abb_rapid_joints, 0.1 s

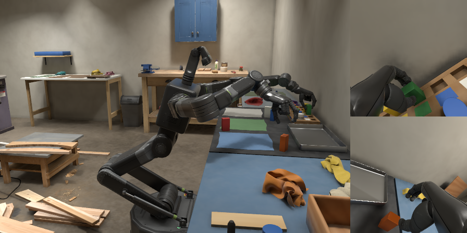R joints 129 65 -89 114 -124 92 -106, 579 -360 138, 22 -13 -97, 83 -49 26, 52, tips 15 13 124, 23 81 126, 6 80 125, -10 40 66, -21 39 60. L joints 115 28 -89 50 73 -49 26, 827 236 75, 25 -3 -97, -97 5 -25, 19, tips 15 -28 124, 23 -63 125, 6 -62 125, -10 -43 56, -22 -42 51. Torso joints 104. Base. Camera 320 -1647 459, -17 96 -24, 99 17 -2
T_ROB_R: MoveAbsJ [128.9,64.9,-89.2,114.0,-124.4,92.5,-106.5], vmax, fine, tool0;
T_ROB_R: g_MoveTo 52.1;
T_ROB_R: Set_thumb [14.9,13.4,124.3];
T_ROB_R: Set_index [23.4,80.6,125.5];
T_ROB_R: Set_middle [5.9,80.3,124.8];
T_ROB_R: Set_ring [-9.9,40.2,66.1];
T_ROB_R: Set_little [-21.3,39.1,59.8];
T_ROB_L: MoveAbsJ [114.7,28.0,-89.0,50.2,73.0,-49.1,25.9], vmax, fine, tool0;
T_ROB_L: g_MoveTo 19.3;
T_ROB_L: Set_thumb [14.7,-28.2,124.4];
T_ROB_L: Set_index [23.3,-62.6,125.4];
T_ROB_L: Set_middle [6.2,-62.4,125.5];
T_ROB_L: Set_ring [-10.0,-42.8,55.9];
T_ROB_L: Set_little [-22.0,-42.0,50.7];
Set_torso [104.4];
Set_base [0.0,0.0,0.0];

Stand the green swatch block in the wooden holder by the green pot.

T_ROB_R: g_MoveTo 52.4;
T_ROB_R: Set_thumb [15.1,12.6,124.3];
T_ROB_R: Set_index [23.3,80.7,125.5];
T_ROB_R: Set_middle [5.9,80.1,124.8];
T_ROB_R: Set_ring [-9.9,40.2,65.7];
T_ROB_R: Set_little [-20.7,39.1,59.8];
T_ROB_L: MoveAbsJ [114.2,28.1,-89.1,50.5,72.6,-48.7,26.2], vmax, fine, tool0;
T_ROB_L: g_MoveTo 4.9;
T_ROB_L: Set_thumb [17.1,-50.6,116.9];
T_ROB_L: Set_index [21.8,-52.0,122.1];
T_ROB_L: Set_middle [5.7,-51.8,121.2];
T_ROB_L: Set_ring [-10.2,-43.0,55.8];
T_ROB_L: Set_little [-21.5,-41.5,51.0];
